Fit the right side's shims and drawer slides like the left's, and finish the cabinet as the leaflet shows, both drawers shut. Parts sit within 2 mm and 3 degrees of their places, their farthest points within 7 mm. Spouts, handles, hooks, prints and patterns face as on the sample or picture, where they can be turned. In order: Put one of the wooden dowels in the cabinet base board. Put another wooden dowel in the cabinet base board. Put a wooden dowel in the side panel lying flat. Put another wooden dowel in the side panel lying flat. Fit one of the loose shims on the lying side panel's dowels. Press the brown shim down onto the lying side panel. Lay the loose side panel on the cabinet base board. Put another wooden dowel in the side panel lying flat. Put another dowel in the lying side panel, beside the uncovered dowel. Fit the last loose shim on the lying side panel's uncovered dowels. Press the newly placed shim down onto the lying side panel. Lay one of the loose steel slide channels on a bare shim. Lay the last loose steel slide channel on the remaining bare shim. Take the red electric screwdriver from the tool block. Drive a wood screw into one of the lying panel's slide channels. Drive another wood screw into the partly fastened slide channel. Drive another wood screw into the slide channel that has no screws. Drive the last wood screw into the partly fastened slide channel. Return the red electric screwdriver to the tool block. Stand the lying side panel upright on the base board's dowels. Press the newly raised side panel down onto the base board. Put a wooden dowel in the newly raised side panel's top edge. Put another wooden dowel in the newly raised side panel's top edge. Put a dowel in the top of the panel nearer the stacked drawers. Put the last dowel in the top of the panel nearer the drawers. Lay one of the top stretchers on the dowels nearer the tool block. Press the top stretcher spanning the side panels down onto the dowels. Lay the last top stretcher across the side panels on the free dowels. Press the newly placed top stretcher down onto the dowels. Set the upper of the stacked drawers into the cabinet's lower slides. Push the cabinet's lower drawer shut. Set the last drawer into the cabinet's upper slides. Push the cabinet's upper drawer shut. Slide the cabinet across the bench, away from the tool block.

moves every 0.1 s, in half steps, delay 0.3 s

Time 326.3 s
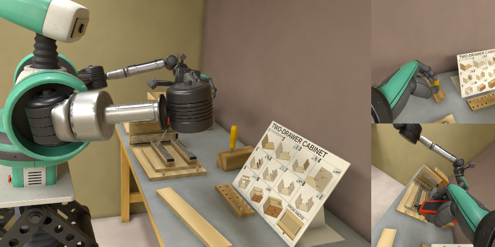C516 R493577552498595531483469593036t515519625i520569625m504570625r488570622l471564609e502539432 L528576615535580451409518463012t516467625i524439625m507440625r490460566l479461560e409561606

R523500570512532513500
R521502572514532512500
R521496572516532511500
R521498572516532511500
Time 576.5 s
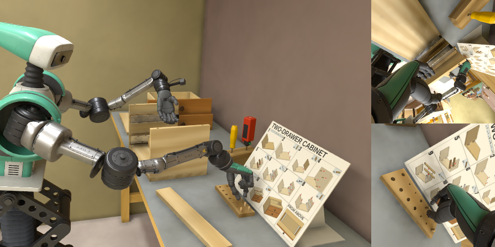C516 R557645532523594475585493552007t515531625i516562626m506544574r490540566l479539559e456602482 L494589600533500406498400499056t515489624i521417625m504418625r487417622l473415609e403606649

hold
hold
hold
Rt501504500i500497500
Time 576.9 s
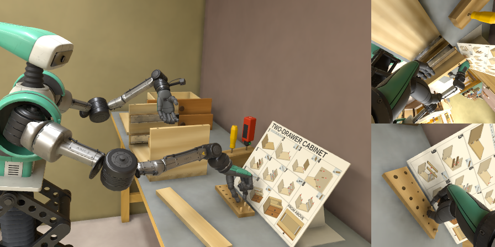C516 R557646532523594475585493552007t515531624i516562626m506544574r490540566l479539559e455602483 L494589600533500406498400499056t515489624i521417625m504418625r487417622l473415609e403606649

Rt500506500i500495500
Ri500494500
Rt500506500i500494500
Rt501505500i501494500
Rt501502499i501497499
Rt501506498i501493497m500500498r500500498l500500499
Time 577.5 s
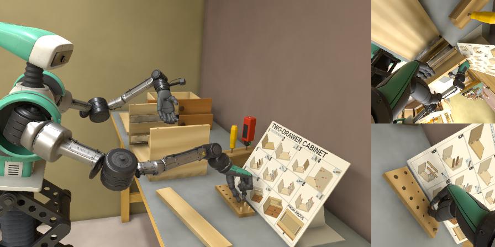C516 R556646532523594475585493552000t514536625i516557626m506544574r490540566l479539559e455602483 L494589600533500406498400499056t515489624i521417625m504418625r487417622l473415609e403606649

Rt501505498i501494497m500500497r500500497l500500497
Ri500498498m500500497r500500497
Rt501506498i500498498m500500497r500500497l501500498
Rm500500497l500501498
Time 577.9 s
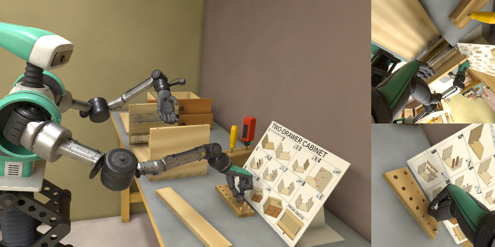C516 R557646532523594475585493552000t514535625i516553626m506544572r490540564l478539558e455602483 L494589600533500406498400499056t515489624i521417625m504418625r487417622l473415609e403606649

Rt501506498r500501498
hold
hold
hold
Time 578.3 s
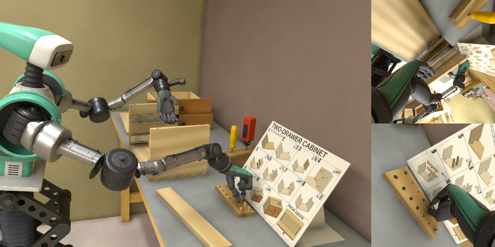C516 R556646531523594475585493552000t515537624i516556626m506544569r490541561l478540555e455602483 L494589600533500406498400499056t515489624i521417625m504418625r487417622l473415609e403606649

R500490500
R500482500e504488495
R500472500
R498468501
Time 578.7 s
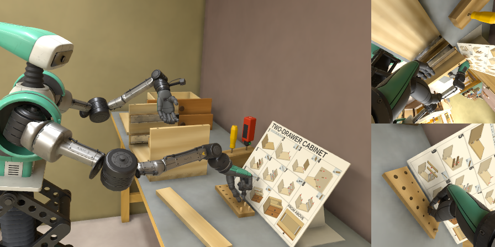C516 R557646532523594475585493552000t515537624i516556626m506544569r490541561l478540555e455602483 L494589600533500406498400499056t515489624i521417625m504418625r487417622l473415609e403606649

R486462508500494500500
R471458514500486500500
R448452524500476500500
R430446533500468500500
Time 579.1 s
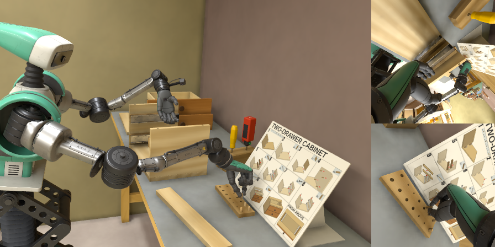C516 R556640532523594475584493553000t515537624i516556626m506544569r490541561l478540555e456600481 L494589600533500406498400499056t515489624i521417625m504418625r487417622l473415609e403606649

R421442539500464500500
R420442540500462500500i501494498m500500499
R418444541500462503500t501505499r500500499l501500499
R418444541500462503500t501506499i501493498m500500498r500501498
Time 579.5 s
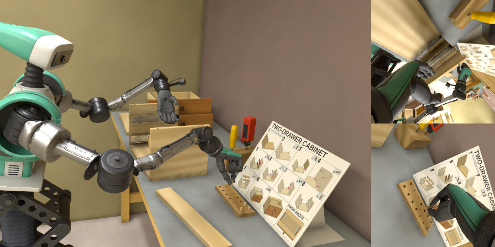C516 R543629539529594481571493570000t515537624i516556626m506544569r490541561l478540555e454599472 L494589600533500406498400499056t515489624i521417625m504418625r487417622l473415609e403606649

R418444541501462502500t501507498i501492498m500500498l500501498e497480480
R420444540500462500500m500500498r500501498
R420442540498462501500m500500498
R420444540500462503500
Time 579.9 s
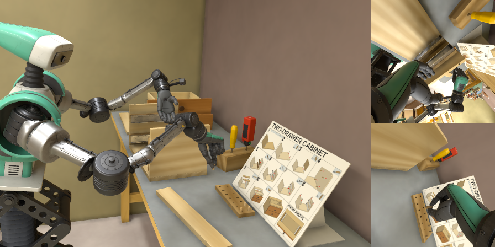C516 R524617549533594489547493588000t515537624i516555626m506544567r490542559l478541553e453597466 L494589600533500406498400499056t515489624i521417625m504418625r487417622l473415609e403606649

R421442541501462502500
R419442543501462502500
R419444543500462503500
R421444541500462503500
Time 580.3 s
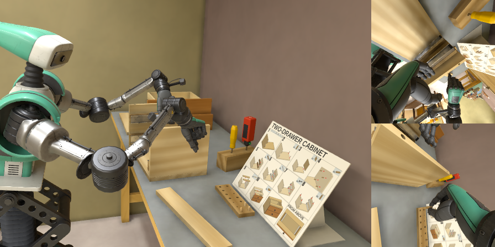C516 R508606557535594498522494597000t515537624i516555626m506544565r490542558l478541553e453593465 L494589600533500406498400499056t515489624i521417625m504418625r487417622l473415609e403606649

R421444541500462500500
R420444540500462500500
R421444539501462502500t501506498i501494497
R427448537500464503500t501507498i501493497
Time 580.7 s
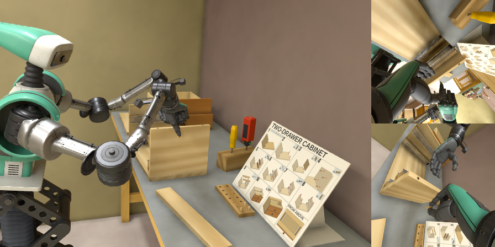C516 R494596565534594506499495600000t515537624i516555626m506544565r490542558l478541553e455590469 L494589600533500406498400499056t515489624i521417625m504418625r487417622l473415609e403606649

R444472529500474503500
R466498518500484500500t501506498i501494498
R486520508500492500500t501504499i501496499m500500501
R496526501m500500502r500499501l501499501
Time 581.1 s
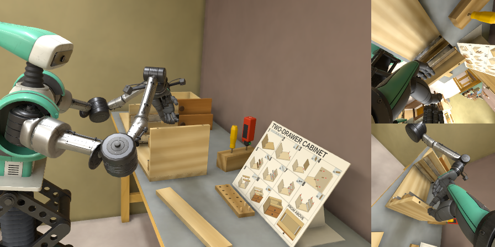C516 R479586573531594513475495597000t515537624i516555625m506544565r490542558l478541553e458587476 L494589600533500406498400499056t515489624i521417625m504418625r487417622l473415609e403606649

R500518500r500499502
Rl501499502
hold
hold
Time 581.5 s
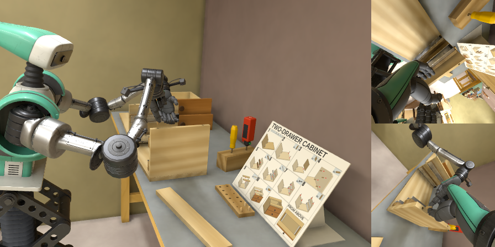C516 R477591574530594514471495596000t515536624i517556626m506544567r490541559l479540553e457590476 L494589600533500406498400499056t515489624i521417625m504418625r487417622l473415609e403606649

R499506498
R499514498
R499514498500500503500
R500508500
R500502500500500500500
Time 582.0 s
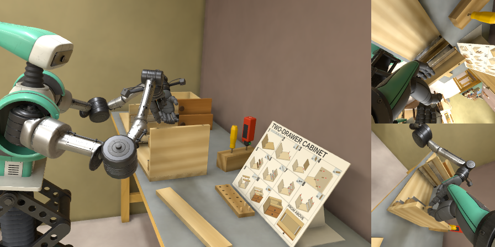C516 R477592574530594514471495596000t515536624i517556626m506544567r490541560l479540555e457590476 L494589600533500406498400499056t515489624i521417625m504418625r487417622l473415609e403606649

hold
hold
hold
R502500499
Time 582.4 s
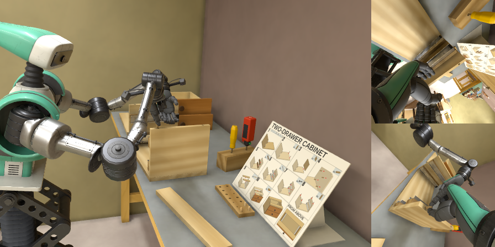C516 R477593574529595514471495596000t515536624i517556626m506544567r490541560l479540555e457591475 L494589600533500406498400499056t515489624i521417625m504418625r487417622l473415609e403606649

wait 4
R499502498
R499504498502500499500
R500504500
hold
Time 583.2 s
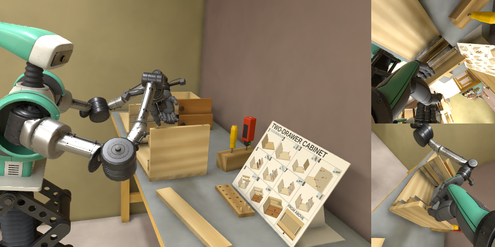C516 R477593574529595514471495596000t515536624i517556626m506544567r490541560l479540555e457591475 L494589600533500406498400499056t515489624i521417625m504418625r487417622l473415609e403606649

hold
hold
hold
R499502498
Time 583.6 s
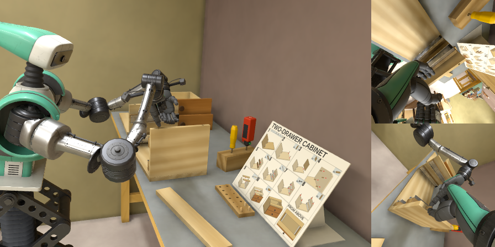C516 R477594574530594515471494596000t515536624i517556626m506544567r490541560l479540555e457592475 L494589600533500406498400499056t515489624i521417625m504418625r487417622l473415609e403606649

hold
hold
R500500500
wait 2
R500504500
R500506500
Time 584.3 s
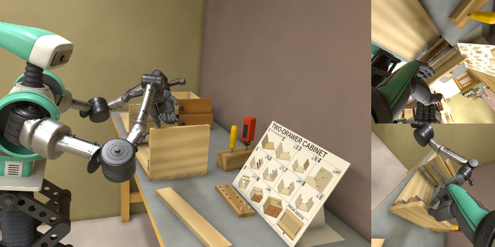C516 R477594574530594515471494596000t515537624i517556626m506544567r490541560l479540555e457592475 L494589600533500406498400499056t515489624i521417625m504418625r487417622l473415609e403606649

R499508498
R499510498
hold
Rt501505499i500494498
Ri501493498l500500499
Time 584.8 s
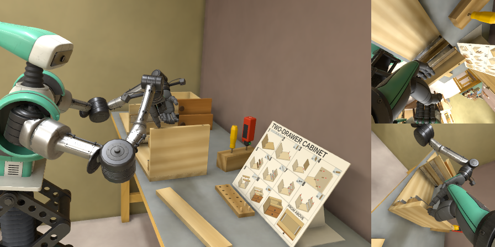C516 R477595574530594515471494596000t515537624i517556626m506544567r490541560l479540555e456592474 L494589600533500406498400499056t515489624i521417625m504418625r487417622l473415609e403606649

Rt502506498i501492497m500500499r499501499l500501499
Rr499501498
R502498499t502504499i501494498
R502494499t501503499i501495499r500499500
R500488500i501496499m500500501l500499501
R500484500i500496499m500500502r500499502
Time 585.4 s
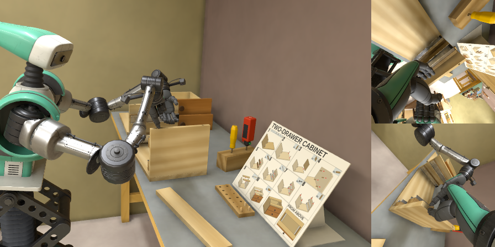C516 R477596574530594515471494596000t515537624i516555625m506544566r490542559l478541554e456593474 L494589600533500406498400499056t515489624i521417625m504418625r487417622l473415609e403606649

R500478500t500502500l501499502
R500478500m500499502r500500502e504482502
R499486498
Rt499502500m500500502r500500501l500500501
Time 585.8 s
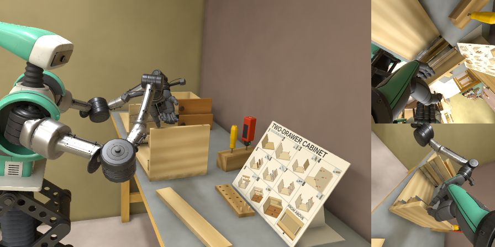C516 R477592574530594515471494596000t516538624i516555626m506544568r490541561l479540555e457591475 L494589600533500406498400499056t515489624i521417625m504418625r487417622l473415609e403606649

R500500500r500500501
Ri500499500
R500498500
R506490495499504498500t500499500i500501500m500500501r500500501l501500501
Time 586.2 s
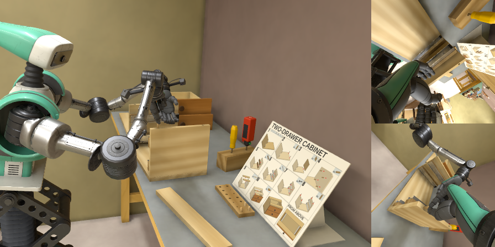C516 R477591574530594515471494596000t515539624i517553625m506544570r490541562l478540556e457590475 L494589600533500406498400499056t515489624i521417625m504418625r487417622l473415609e403606649

R519484488500508500500t500495500i499506500m500500503r500500502l500500502
R540502477500518500500t500492500i499509500m500500504r500499503
R561528465500528500500i499508500m500500502r500500502l500500502
R571544457500534500500m500500501r500500502
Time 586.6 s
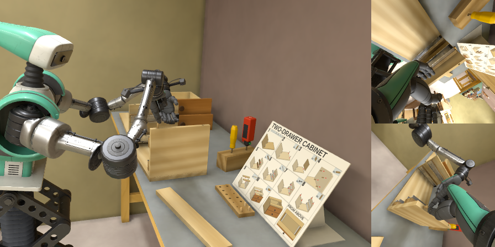C516 R479590573531594514474495596000t515538624i516554625m506544571r490541563l479540557e457589475 L494589600533500406498400499056t515489624i521417625m504418625r487417622l473415609e403606649

R574546455500536500500r500500501
R575544457500536500500
R575544457499534498500
R575546457499534498500
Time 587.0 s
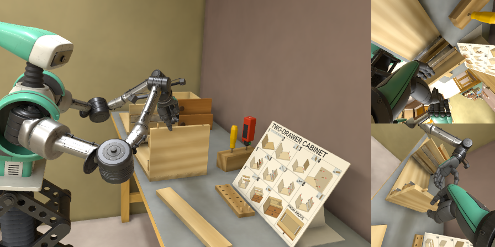C516 R495598563533594506499494600007t515531624i515562625m506544574r490540566l478539559e455591468 L494589600533500406498400499056t515489624i521417625m504418625r487417622l473415609e403606649

R574546455500536500500
R575546457502536499500
R575544457500534497500
R575546457499534498500
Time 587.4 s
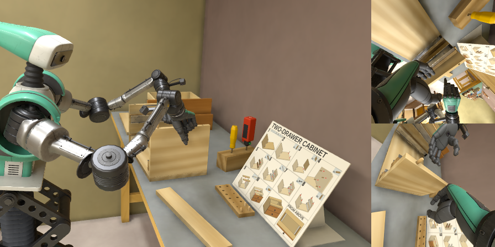C516 R508606555533594498521495598007t515531624i515562625m506544574r490540566l478539559e453594464 L494589600533500406498400499056t515489624i521417625m504418625r487417622l473415609e403606649

R575546457500534500500
R575544457500536500500
R575544457500536500500e504504509
R573546458500534497500e507500512
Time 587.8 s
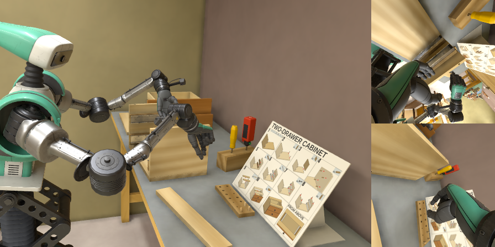C516 R524616545532594490544494589007t515531624i515562625m506544574r490540566l478539559e452596464 L494589600533500406498400499056t515489624i521417625m504418625r487417622l473415609e403606649

R576546458500534497500e507506520
R576542458500534497500
R575546459500536500500
R575544459500534500500
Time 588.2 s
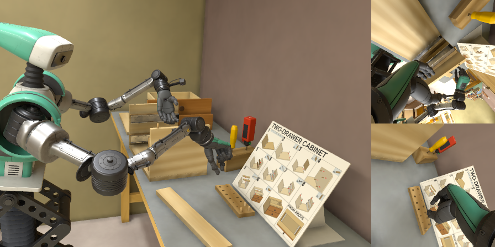C516 R540625536529594483565494575007t515531624i515562625m506544574r490540566l478539559e453597467 L494589600533500406498400499056t515489624i521417625m504418625r487417622l473415609e403606649

R570544463500532500500
R550544473499524498500
R528542484499514498500
R511526494
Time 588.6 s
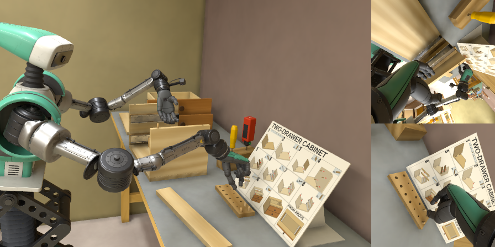C516 R555635526523595477582494557007t515531624i515562625m506544574r490540566l478539559e455598476 L494589600533500406498400499056t515489624i521417625m504418625r487417622l473415609e403606649

hold
hold
hold
R500510500502500499500
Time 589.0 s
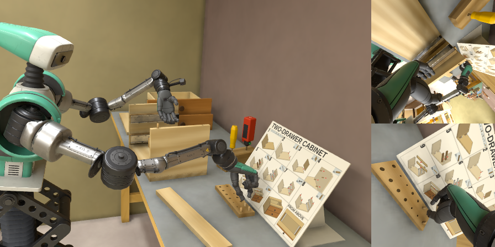C516 R559640524522594475585494552007t515531624i515562625m506544574r490540566l478539559e456599479 L494589600533500406498400499056t515489624i521417625m504418625r487417622l473415609e403606649

R500520500
R499524498
R500518500
R500516500499502498500
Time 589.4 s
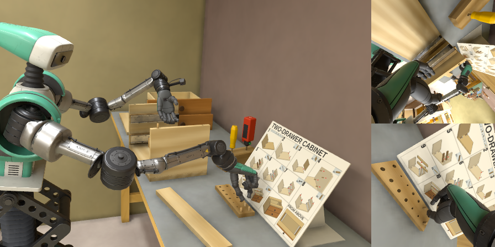C516 R559642524522594476585493552007t515531624i515562625m506544574r490540566l478539559e456600479 L494589600533500406498400499056t515489624i521417625m504418625r487417622l473415609e403606649

R500512500
hold
hold
R498500501
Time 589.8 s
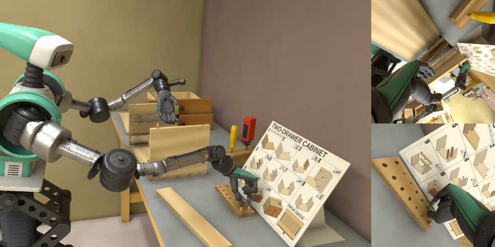C516 R559646524523594475586493551007t515531624i515562625m506544574r490540566l478539559e455602480 L494589600533500406498400499056t515489624i521417625m504418625r487417622l473415609e403606649

hold
Rt500503500i500499500
Rt500505500i500496500
R500498500t500505500
Rt500505500i500496500
Rt500505500i500496500
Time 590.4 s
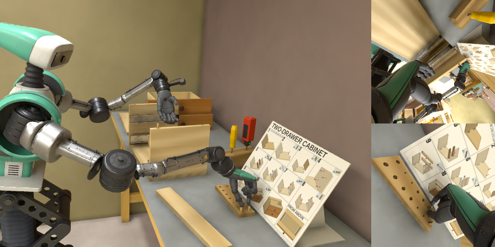C516 R559646524523594475586493551004t515533624i516561625m506544574r490540566l478539559e455602480 L494589600533500406498400499056t515489624i521417625m504418625r487417622l473415609e403606649

Rt500505500i500496500
Rt500502499i500498499
Rt501506497i501493497m500500497r500500497l501500498
Rt501507497
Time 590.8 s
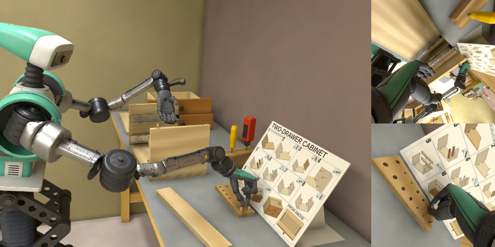C516 R559646524523594475586493551000t515538625i516557626m506544574r490540566l478539559e455602480 L494589600533500406498400499056t515489624i521417625m504418625r487417622l473415609e403606649

Rt501508498i501493498m500500497r500500497l501500497
Rm500500497r500500497
Rm500500497r500500497l500500498
Rm500500497r500500497l500500498
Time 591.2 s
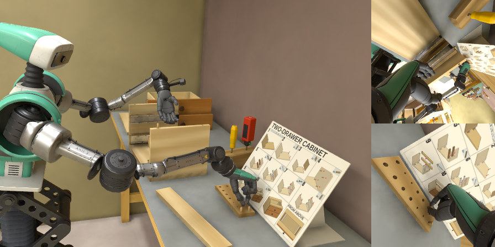C516 R559646524523594475586493551000t515538624i516556625m506544571r490540563l479540557e455602480 L494589600533500406498400499056t515489624i521417625m504418625r487417622l473415609e403606649

hold
Rm500500497r500501498l500501498
hold
hold
R500492500m500500498r500501498l500501499
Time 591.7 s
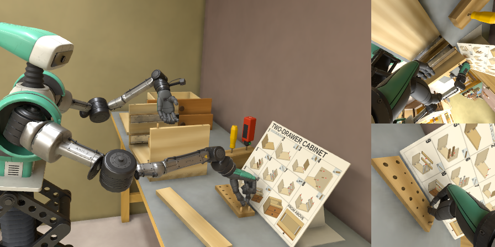C516 R559646524523594475586493551000t515538625i516557625m506544566r490541559l479540554e455602480 L494589600533500406498400499056t515489624i521417625m504418625r487417622l473415609e403606649

R500484500
R500474500
R498470501
R493464508500498500500
R487458520500494500500
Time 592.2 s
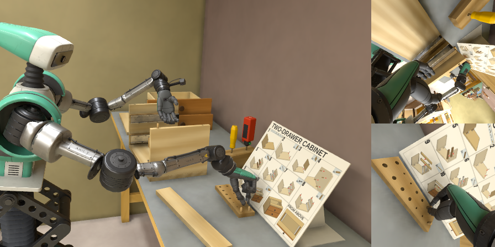C516 R559644524523594475586493551000t515538625i516557625m507544564r490542557l478541552e455601479 L494589600533500406498400499056t515489624i521417625m504418625r487417622l473415609e403606649

R477448542500490500500
R465442561500486500500e506480501
R458438571500484500500
R458434574500482500500
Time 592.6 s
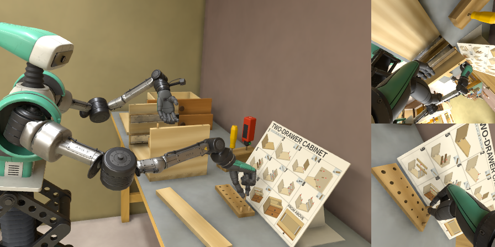C516 R557636527524594476584493554000t515538625i516557625m507544564r490542557l478541552e456599479 L494589600533500406498400499056t515489624i521417625m504418625r487417622l473415609e403606649

R456436578501482502500
R456434575500482500500
R456436575498482501500
R456434575500482500500
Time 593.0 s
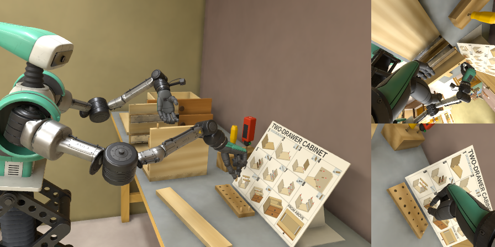C516 R549624542527594479577492563000t515538625i516557625m507544564r490542557l478541552e457595481 L494589600533500406498400499056t515489624i521417625m504418625r487417622l473415609e403606649

R455434576501484502500
R456434575500484500500
R457434577498482501500
R456436575498482501500e505462546
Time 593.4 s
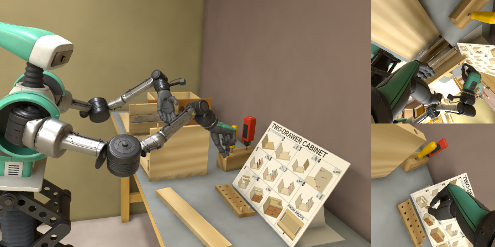C516 R539609560529594482568493573000t515538624i516557625m507544564r490542557l478541552e459590487 L494589600533500406498400499056t515489624i521417625m504418625r487417622l473415609e403606649

R456436575500482500500e503462548
R458436574500482500500e500462550
R458440571501484502500e497464552
R462446566500486500500
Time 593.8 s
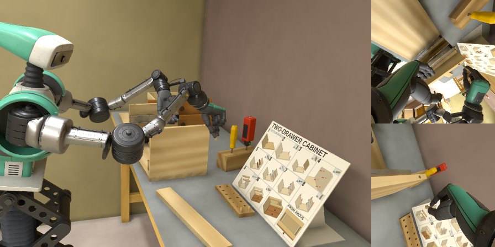C516 R530596576531594485558494581000t515538624i516557625m507544564r490542557l478541552e460583497 L494589600533500406498400499056t515489624i521417625m504418625r487417622l473415609e403606649

R471470549500488500500
R483498528
R493518510
R498526501
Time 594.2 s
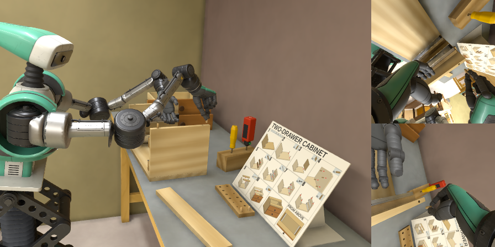C516 R523585589532594488549494587000t515538624i516557625m507544564r490542557l478541552e459577507 L494589600533500406498400499056t515489624i521417625m504418625r487417622l473415609e403606649

R502518499
R500506500502498499500
hold
R499500498500500500500
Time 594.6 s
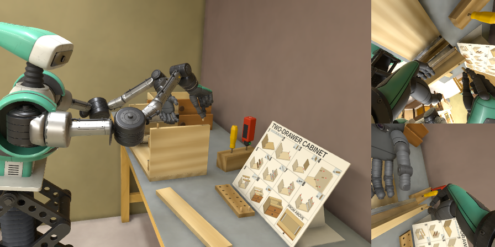C516 R522589591532594488548494587000t515538624i516557625m507544564r490542557l478541552e459579507 L494589600533500406498400499056t515489624i521417625m504418625r487417622l473415609e403606649

hold
R499504496503500500500
R498510494506500501500
R498510494
R500506497
